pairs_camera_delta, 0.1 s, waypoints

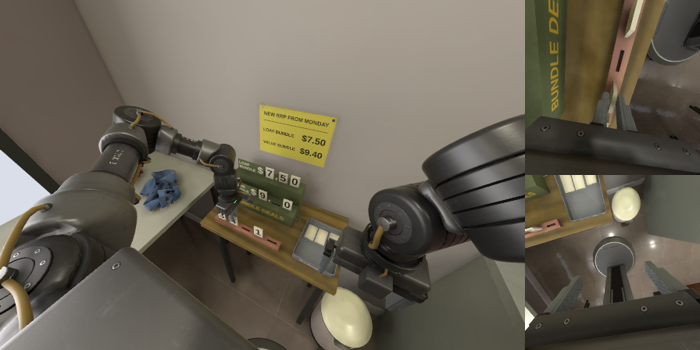R 174 203 329, 0 76 65, 87 32 -38, 110. L -123 174 729, 0 76 64, -46 57 -68, 14. Base. Camera 680, 0 -76 -65

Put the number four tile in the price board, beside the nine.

R: position x=-1 y=+1 z=+0 | L: position x=-1 y=+8 z=+6 rotation rx=+0.9 ry=+0.3 rz=-0.1 | base forward=+0 left=+0 turn_left=+0.0
